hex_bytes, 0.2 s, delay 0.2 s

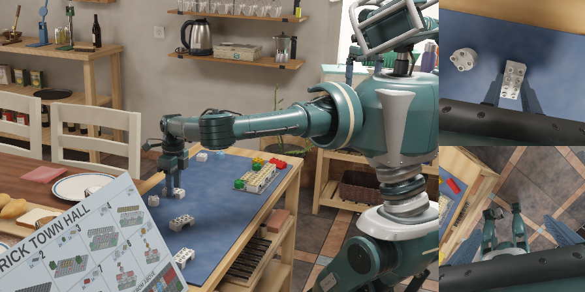R 493 405 1759, 0 100 0, 89 0 46, 110. L -125 692 1485, 0 100 0, 44 0 90, 31. Base. Camera 722, 1 35 94, 100 -2 0

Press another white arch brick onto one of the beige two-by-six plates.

8008008008008008000007F78127428067F980DFFF800800800
